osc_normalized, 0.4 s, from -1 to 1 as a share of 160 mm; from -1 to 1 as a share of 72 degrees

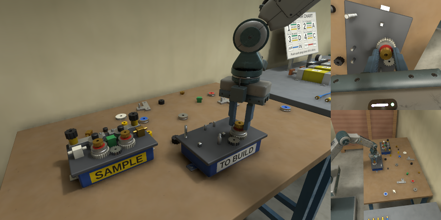R 565 251 101, 0 0 -100, -95 -31 0, 30. Base. Camera 269 639 359, 80 -43 -42, -49 -87 -5

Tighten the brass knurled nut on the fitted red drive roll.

[-0.001, 0.001, -0.002, -0.002, 0.000, 0.707, 0.46, 0.000, 0.000, 0.000]
